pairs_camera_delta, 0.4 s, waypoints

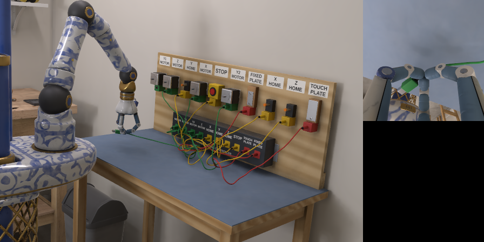R -238 54 1958, -8 97 22, 66 21 -72, 2, tips 0 -8 133, 9 6 130, -7 5 133. Base. Camera 582, 7 -97 -23

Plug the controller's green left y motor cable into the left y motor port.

position x=-6 y=-16 z=+13 rotation rx=+1.7 ry=-24.0 rz=-5.7 grip=-2 thumb thumb_x=+0 thumb_y=+6 thumb_z=-4 index index_x=-4 index_y=-3 index_z=-2 middle middle_x=+9 middle_y=-6 middle_z=-6 | base forward=+0 left=+0 turn_left=+0.0
